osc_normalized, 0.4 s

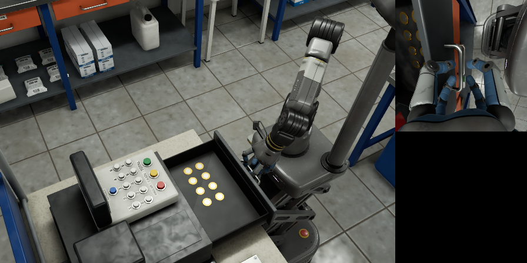R 240 77 51, 30 -17 -94, -63 70 -33, 32, tips 0 -23 123, 23 0 123, 0 23 123, -23 0 123. Camera 776 613 1091, -33 -55 -77, -87 48 3

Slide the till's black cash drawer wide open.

[-0.050, 0.024, 0.397, -0.001, 0.074, 0.001, 0.12, 0.000, -0.044, 0.000, 0.044, 0.000, 0.000, 0.000, 0.044, 0.000, -0.044, 0.000, 0.000]
